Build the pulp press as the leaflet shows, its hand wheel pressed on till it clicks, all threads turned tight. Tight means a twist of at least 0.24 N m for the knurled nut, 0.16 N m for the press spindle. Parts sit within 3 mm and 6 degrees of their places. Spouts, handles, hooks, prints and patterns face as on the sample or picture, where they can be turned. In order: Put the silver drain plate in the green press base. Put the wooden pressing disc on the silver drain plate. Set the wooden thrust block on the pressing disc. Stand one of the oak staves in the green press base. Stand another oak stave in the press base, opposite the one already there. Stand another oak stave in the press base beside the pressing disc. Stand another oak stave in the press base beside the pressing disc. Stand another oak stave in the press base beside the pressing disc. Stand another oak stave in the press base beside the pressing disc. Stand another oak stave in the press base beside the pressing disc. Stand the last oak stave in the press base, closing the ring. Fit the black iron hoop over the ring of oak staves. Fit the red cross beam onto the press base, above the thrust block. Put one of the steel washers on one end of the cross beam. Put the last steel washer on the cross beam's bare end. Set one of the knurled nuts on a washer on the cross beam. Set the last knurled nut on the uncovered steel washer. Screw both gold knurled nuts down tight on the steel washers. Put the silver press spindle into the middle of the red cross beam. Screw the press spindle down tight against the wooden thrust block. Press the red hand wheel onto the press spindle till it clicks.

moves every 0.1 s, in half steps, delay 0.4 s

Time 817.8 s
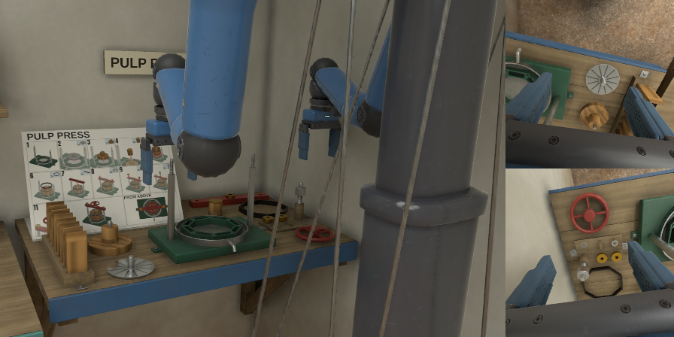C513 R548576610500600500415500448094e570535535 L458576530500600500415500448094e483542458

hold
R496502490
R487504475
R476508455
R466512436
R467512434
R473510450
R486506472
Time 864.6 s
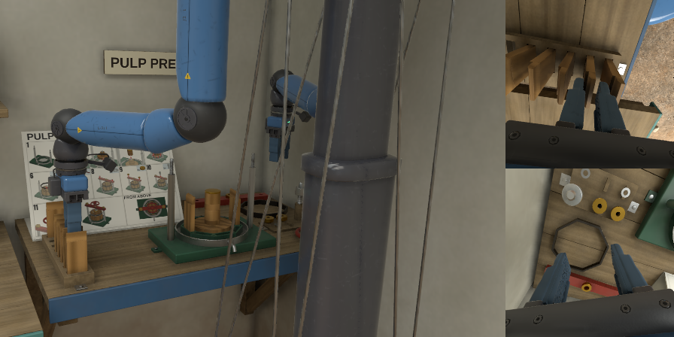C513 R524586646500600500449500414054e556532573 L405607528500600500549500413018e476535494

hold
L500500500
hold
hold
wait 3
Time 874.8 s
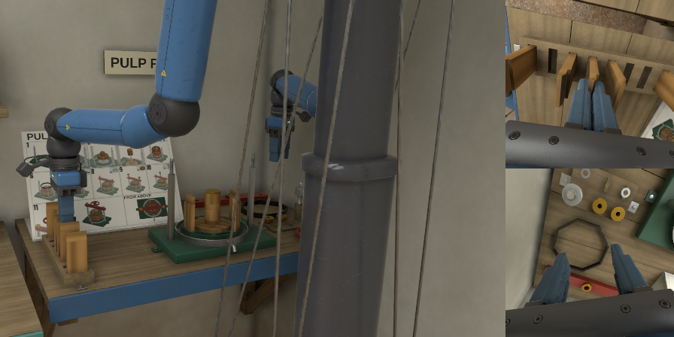C513 R524586646500600500449500414054e556532573 L396608543500600501450500587007e463534502

L570466549500516500500
L585468562500518500500
L590470570501520498500
L587470578503522499500
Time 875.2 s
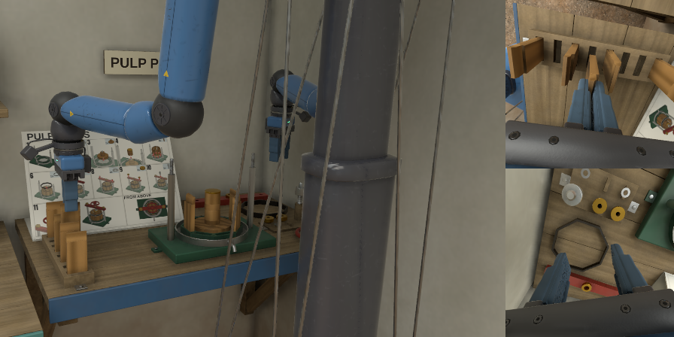C513 R524586646500600500449500414054e556532573 L399598545500600500453500588007e465534501

L585470581503524499500
L585470581501524498500
L585472581501524498500
L586472579503524499500
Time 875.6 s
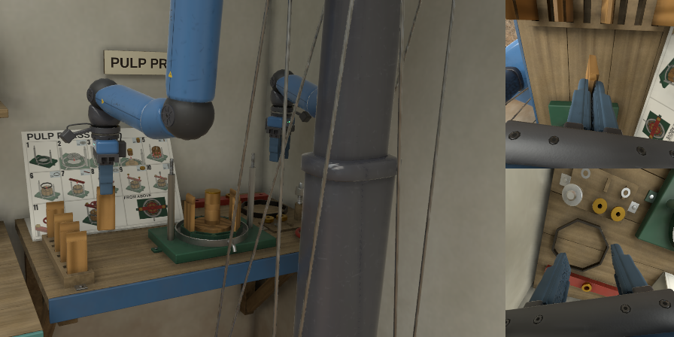C513 R524586646500600500449500414054e556532573 L418591559500600500466500594007e470535499

L587472578502524501500
L590472575500526500500
L593472572501526498500
L597474569501526498500
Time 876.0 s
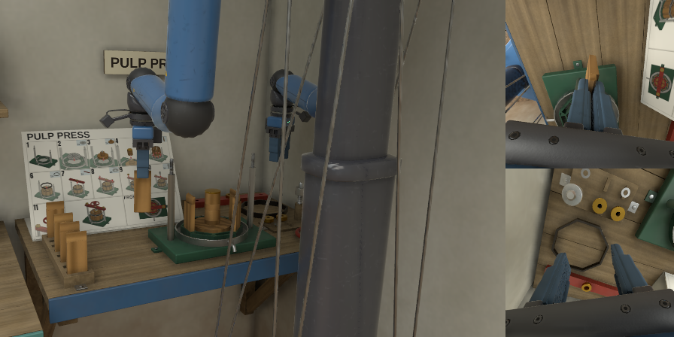C513 R524586646500600500449500414054e556532573 L436585577500600500483500599007e469534503

L599474563501526498500
L599472553501528498500
L595474542500526500500
L576482530498520499500
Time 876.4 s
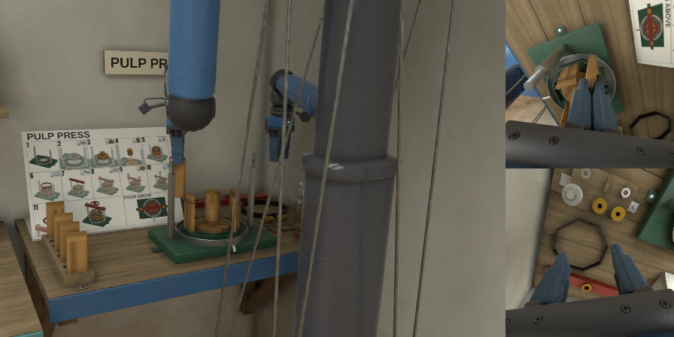C513 R524586646500600500449500414054e556532573 L456579593499600501503499600007e469533513

L551488519499514497500
L525492508501508498500
hold
L498500499
